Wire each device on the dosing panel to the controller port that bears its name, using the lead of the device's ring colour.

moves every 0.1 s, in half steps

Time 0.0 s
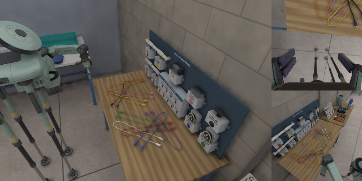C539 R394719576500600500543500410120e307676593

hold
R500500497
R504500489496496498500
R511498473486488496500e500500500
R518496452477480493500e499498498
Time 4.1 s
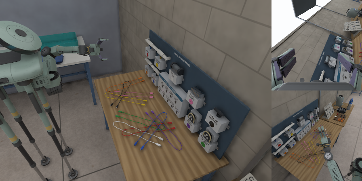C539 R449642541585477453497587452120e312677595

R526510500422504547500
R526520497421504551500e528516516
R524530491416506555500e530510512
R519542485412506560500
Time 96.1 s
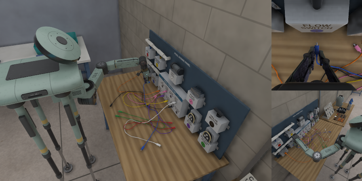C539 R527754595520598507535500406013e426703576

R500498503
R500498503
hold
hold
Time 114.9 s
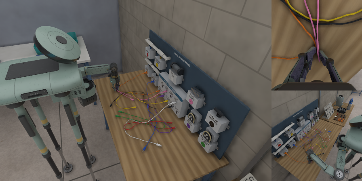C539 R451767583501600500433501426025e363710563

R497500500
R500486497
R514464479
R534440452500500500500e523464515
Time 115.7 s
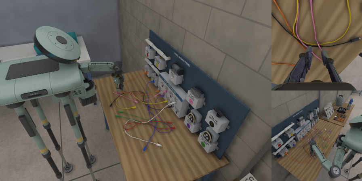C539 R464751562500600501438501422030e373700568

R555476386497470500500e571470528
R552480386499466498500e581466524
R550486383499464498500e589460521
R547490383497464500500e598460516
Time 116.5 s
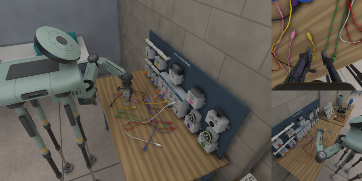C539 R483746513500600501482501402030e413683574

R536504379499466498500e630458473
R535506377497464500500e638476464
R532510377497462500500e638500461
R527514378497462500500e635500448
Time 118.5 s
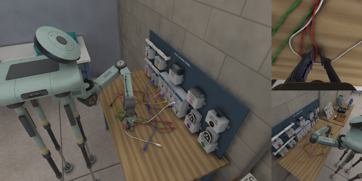C539 R489766466500600500545500411020e471685552

R500514500
hold
R500502500
R500500500500500500480
R500500500
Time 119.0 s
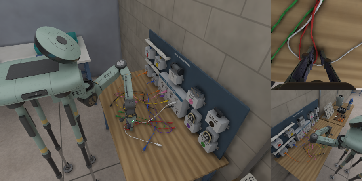C539 R489767466500600500545500411020e471685552

hold
hold
hold
hold
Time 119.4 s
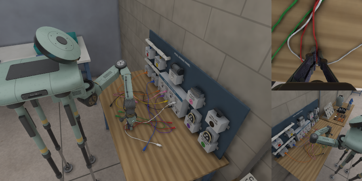C539 R489767466500600500545500411003e471685552

hold
hold
hold
hold
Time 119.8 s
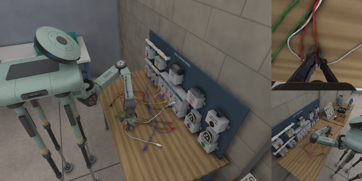C539 R489767466500600500545500411002e471685552

R500498500
hold
hold
hold
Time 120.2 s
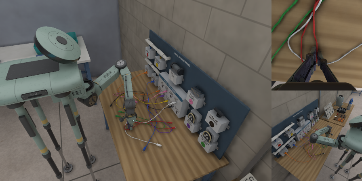C539 R489766466500600500545500411002e471685552

R500484500500502497500
R503462500502502496500
R506430501503502495500
R508406501505504491500e487472500
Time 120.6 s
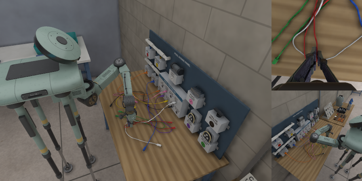C539 R490756466503600502543500410002e469681552

R510390502507510487500e488478502
R513384503507512484500
R514380502508514481500e495476494
R517378499508516478500e500480490
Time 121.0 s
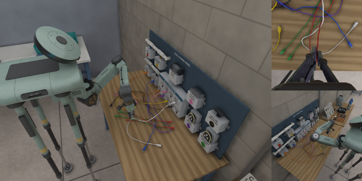C539 R492731466517598505535499406002e466675552

R521380501510522474500
R523382500510528471500
R526384497508534468500
R529388495505536465500
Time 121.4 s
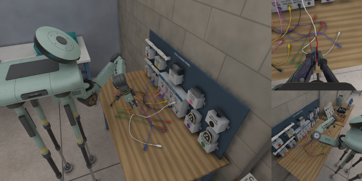C539 R497707466538592505514500401002e464669550

R531390493504536463500
R532392492501536463500e486496508
R537390488500536464500e490502510
R540388486497536464500e496508508
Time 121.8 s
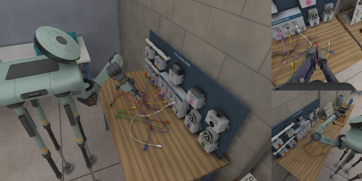C539 R504684464560580493488500401002e462668552

R543388481494536464500e504516505
R542390476493534462500e509520505
R546396474490532462500e515526503
R549400468486534463500e521532501
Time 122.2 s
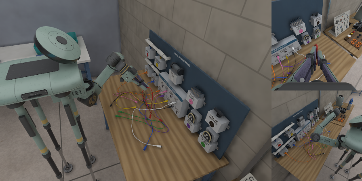C539 R513662459574562473465500406002e463671552

R555406460484534467500
R562408453483534470500
R569422439488534479500
R574440430493530488500
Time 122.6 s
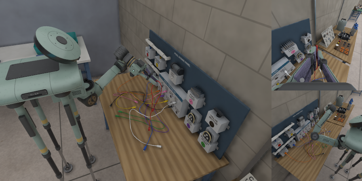C539 R526644448573546449443500418002e472677548

R577462423496526495500e554496439
R575478421499522498500e548494436
R566492432500516500500e540496442
R554500443500512500500e532498451
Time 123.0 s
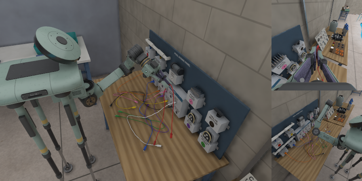C539 R540640433565545439432500427002e482676534

R535502461500506500500
R522502477500504500500
R510502490
R503502497
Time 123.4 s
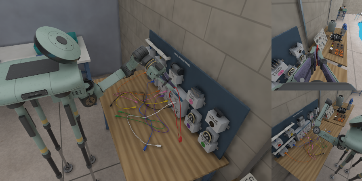C539 R544641429563545437430500429002e485675529

hold
hold
hold
hold
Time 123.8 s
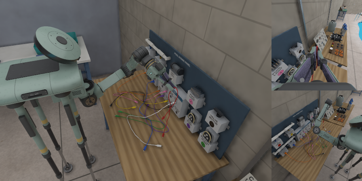C539 R544641429563545437430500429002e485675530

hold
hold
hold
hold
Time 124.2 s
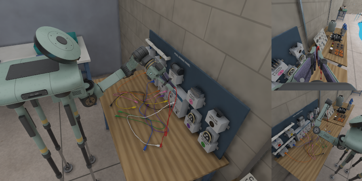C539 R544641429563545437430500429002e485675529

hold
hold
hold
hold
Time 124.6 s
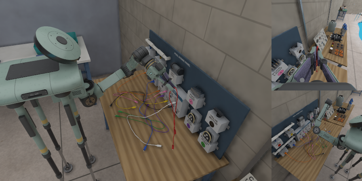C539 R544641429563545437430500429002e485675529

hold
hold
hold
hold
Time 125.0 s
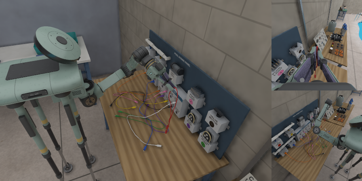C539 R544641429563545437430500429002e485675530

hold
hold
hold
hold
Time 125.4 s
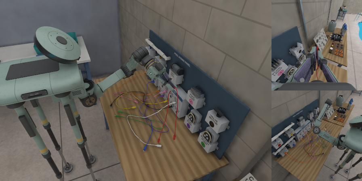C539 R544641429563545437430500429002e485675529

hold
hold
hold
hold
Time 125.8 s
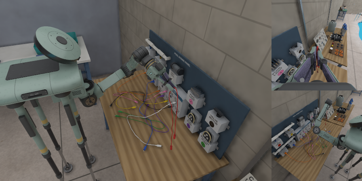C539 R544641429563545437430500429002e485675529

hold
hold
hold
hold
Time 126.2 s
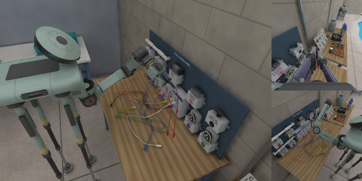C539 R544641429563545437430500429002e485675529

hold
hold
hold
hold
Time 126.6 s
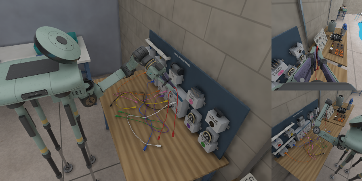C539 R544641429563545437430500429002e485675529

hold
hold
hold
hold
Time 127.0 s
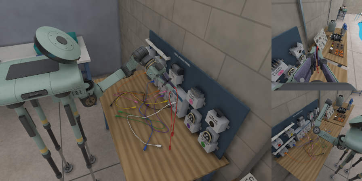C539 R544641429563545437430500429002e485675529

hold
hold
hold
hold
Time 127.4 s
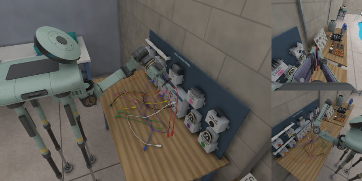C539 R544641429563545437430500429002e485675529

hold
hold
hold
hold
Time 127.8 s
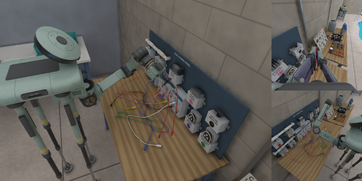C539 R544641429563545437430500429002e485675529

hold
hold
hold
hold
